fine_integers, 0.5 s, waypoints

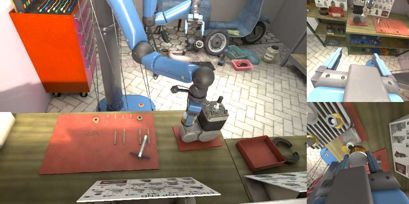R 583 -410 194, -1 0 -100, 27 -96 0, 53. L 408 190 277, 33 -77 -54, -92 -39 0, 94. Base. Camera 612 -946 803, -24 65 -72, 90 43 8
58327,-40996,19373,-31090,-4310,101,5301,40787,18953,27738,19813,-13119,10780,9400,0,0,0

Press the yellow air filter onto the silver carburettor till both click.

60974,-38701,19436,-31075,-4447,80,4301,40742,18955,27758,19807,-13120,10785,9400,-8,-2,-1
